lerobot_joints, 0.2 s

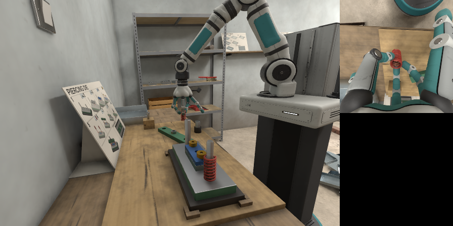R joints 43 16 121 0 41 -68, 385 -301 887, 1 -1 -100, 90 43 0, 25, tips 0 -21 146, 106 -35 135, 12 16 145, -12 17 146, -107 -34 134. Torso joints 617. Base. Camera 795 458 1112, -38 -89 -26, -91 41 -6
{"j1.pos": 42.7, "j2.pos": 16.4, "j3.pos": 121.3, "j4.pos": -0.3, "j5.pos": 41.4, "j6.pos": -67.8, "grip.pos": 16, "thumb_x.pos": 0.0, "thumb_y.pos": -20.5, "thumb_z.pos": 145.8, "index_x.pos": 106.2, "index_y.pos": -34.7, "index_z.pos": 134.8, "middle_x.pos": 11.9, "middle_y.pos": 16.3, "middle_z.pos": 145.4, "ring_x.pos": -11.7, "ring_y.pos": 16.7, "ring_z.pos": 146.2, "little_x.pos": -106.7, "little_y.pos": -34.3, "little_z.pos": 134.2, "t1.pos": 616.7, "forward.pos": 0.0, "left.pos": 0.0, "turn_left.pos": 0.0}

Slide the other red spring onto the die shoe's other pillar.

{"j1.pos": 40.9, "j2.pos": 6.8, "j3.pos": 126.6, "j4.pos": 0.4, "j5.pos": 38.1, "j6.pos": -66.4, "grip.pos": 6, "thumb_x.pos": 0.0, "thumb_y.pos": -12.5, "thumb_z.pos": 141.8, "index_x.pos": 100.2, "index_y.pos": -32.7, "index_z.pos": 139.8, "middle_x.pos": 8.9, "middle_y.pos": 11.3, "middle_z.pos": 142.4, "ring_x.pos": -7.7, "ring_y.pos": 9.7, "ring_z.pos": 142.2, "little_x.pos": -100.7, "little_y.pos": -32.3, "little_z.pos": 139.2, "t1.pos": 616.8, "forward.pos": 0.0, "left.pos": 0.1, "turn_left.pos": 0.0}
